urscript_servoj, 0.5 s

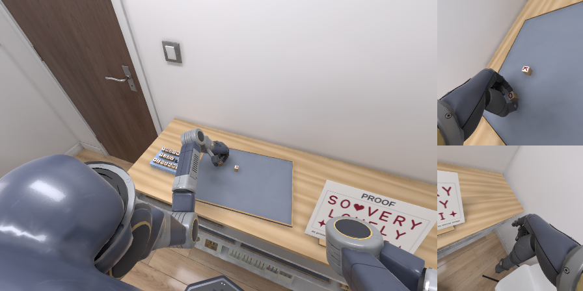R joints -13 59 71 127 -42 -99 -45, 334 -444 257, 0 0 -100, 68 -73 0, 72, tips 15 -12 123, 15 106 124, 6 44 75, -10 40 66, -22 39 60. L joints 11 24 19 76 22 -75 -53, 540 309 32, -1 0 -100, -92 38 0, 14, tips 15 -26 124, 15 -67 126, 6 -44 74, -10 -40 66, -22 -39 60. Torso joints 640. Base. Head 32 47. Camera 101 43 701, 58 36 -73, 53 -85 0
servoj([-0.2311, 1.0211, 1.2397, 2.2233, -0.7396, -1.7232, -0.7940]) # right
rq_move(64) # right
set_thumb([0.015, -0.012, 0.123]) # right
set_index([0.015, 0.106, 0.124]) # right
set_middle([0.006, 0.044, 0.075]) # right
set_ring([-0.010, 0.040, 0.066]) # right
set_little([-0.022, 0.039, 0.060]) # right
servoj([0.1849, 0.4149, 0.3239, 1.3206, 0.3770, -1.3132, -0.9236]) # left
rq_move(217) # left
set_thumb([0.015, -0.026, 0.124]) # left
set_index([0.015, -0.067, 0.126]) # left
set_middle([0.006, -0.044, 0.074]) # left
set_ring([-0.010, -0.040, 0.066]) # left
set_little([-0.022, -0.039, 0.060]) # left
set_torso([0.640])
set_base([0.000, 0.000, 0.0000])
set_head([0.5601, 0.8214])

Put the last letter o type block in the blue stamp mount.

rq_move(65) # right
set_index([0.016, 0.106, 0.124]) # right
set_ring([-0.010, 0.041, 0.067]) # right
set_little([-0.021, 0.040, 0.061]) # right
servoj([0.1859, 0.4142, 0.3242, 1.3227, 0.3777, -1.3144, -0.9246]) # left
rq_move(249) # left
set_thumb([0.015, -0.034, 0.124]) # left
set_index([0.016, -0.056, 0.126]) # left
set_ring([-0.010, -0.040, 0.065]) # left
set_little([-0.021, -0.039, 0.059]) # left
set_base([0.000, 0.000, 0.0003])
